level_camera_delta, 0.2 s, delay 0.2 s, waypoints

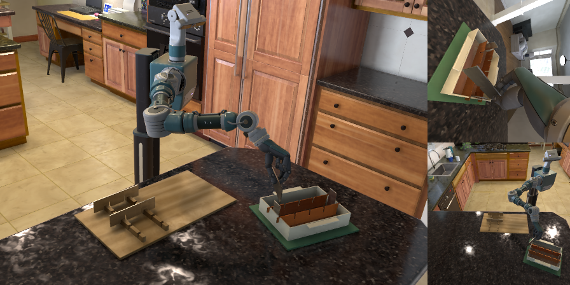R 256 732 1262, 4 85 -53, 100 1 8, 0, tips 15 38 124, 24 53 125, 6 53 125, -10 42 58, -22 41 52. Base. Camera 1804, 3 43 90, 100 -6 0

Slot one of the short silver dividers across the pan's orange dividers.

R640510530496467500500t501508498i499495498m500497498r500501499l500500500 B500500500
